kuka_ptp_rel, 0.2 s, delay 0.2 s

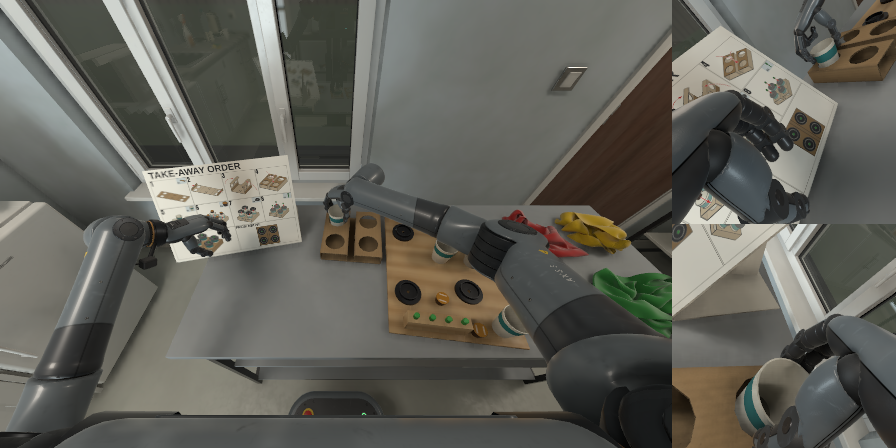R joints 61 28 -67 68 65 -44 6, 690 -4 76, -1 -1 -100, 70 72 -1, 57, tips 17 7 123, 27 81 125, 6 81 125, -13 41 63. L joints -5 37 14 114 72 -72 -32, 508 342 134, 13 -21 -97, -77 60 -23, 44, tips 17 -17 124, 26 -77 124, 6 -77 124, -15 -77 121. Torso joints 742. Base. Head 0 49. Camera 129 1 654, 66 0 -75, 0 -100 0

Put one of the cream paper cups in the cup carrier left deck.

R: PTP_REL {A1 0.48, A2 0.25, A3 -0.88, A4 0.06, A5 0.56, A6 0.48, A7 0.32}
R: GRIP(42.0)
R: SET_thumb({thumb_x -1.0, thumb_y -0.4, thumb_z 0.0})
L: GRIP(43.8)
